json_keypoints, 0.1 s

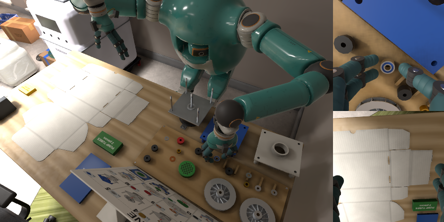R 438 -220 957, 0 0 -100, 0 100 0, 126, tips 0 -75 146, 12 74 147, -12 74 147. L 547 319 765, 0 0 -100, -58 81 0, 28, tips 0 23 146, 12 -22 146, -12 -22 146. Base. Camera 891 386 1406, -51 -40 -77, -55 83 -7
{"right": {"points": [438.3, -220.3, 1077.2, 438.2, -293.1, 957.0, 438.6, -147.0, 957.3], "thumb": [0.0, -74.9, 145.6], "index": [11.5, 73.6, 146.7], "middle": [-11.5, 73.6, 146.7]}, "left": {"points": [547.7, 318.7, 885.2, 533.3, 338.2, 765.2, 561.3, 298.9, 765.2], "thumb": [0.0, 23.4, 145.7], "index": [11.5, -21.9, 146.4], "middle": [-11.5, -21.9, 146.4]}, "base": [0.0, 0.0, 0.000]}

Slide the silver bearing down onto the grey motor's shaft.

{"left": {"points": [547.8, 318.8, 879.6, 533.5, 338.3, 759.6, 561.7, 298.8, 759.6], "thumb": [0.0, 23.1, 145.5], "index": [11.5, -22.3, 146.5], "middle": [-11.5, -22.3, 146.5]}, "base": [-0.1, 0.0, 0.000]}
